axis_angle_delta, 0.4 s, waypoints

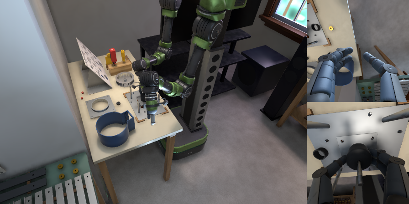R 397 76 868, -1 -1 -100, 3 -100 1, 49, tips 0 -32 145, 12 34 147, -12 34 147. L 483 421 1029, 0 0 -100, 23 97 0, 25, tips 0 22 146, 12 -20 147, -12 -20 147. Base. Camera 745 1065 1867, -27 -65 -71, -92 38 1

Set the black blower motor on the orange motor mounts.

right position: 0.1 0.0 -0.4; rotation: -0.87 0.40 0.28 0.4; gripper: 3.4; thumb: 0.0 3.3 -1.3; index: 0.0 -3.0 -0.9; middle: 0.0 -3.0 -0.9
left position: 0.0 0.0 0.0; gripper: 2.5; thumb: 0.0 0.1 0.0; index: 0.0 0.0 0.0; middle: 0.0 -0.1 0.0
base: 0.0 0.0 0.0
